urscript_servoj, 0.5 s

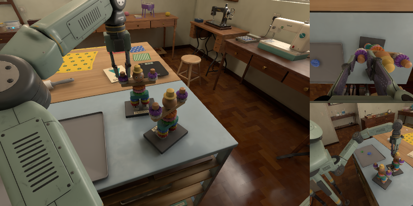R joints -21 118 83 69 66 106 -44, 761 -180 1055, 0 0 -100, -18 -98 0, 30. Torso joints 599. Base. Camera 231 -41 1338, 67 -37 -64, -48 -88 0
servoj([-0.3587, 2.0587, 1.4434, 1.2111, 1.1440, 1.8483, -0.7661])
rq_move(190)
set_torso([0.599])
set_base([0.000, 0.000, 0.0000])

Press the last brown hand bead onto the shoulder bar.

servoj([-0.5019, 2.1245, 1.3424, 1.3088, 1.0660, 1.9025, -0.7799])
set_base([0.000, 0.000, -0.0001])
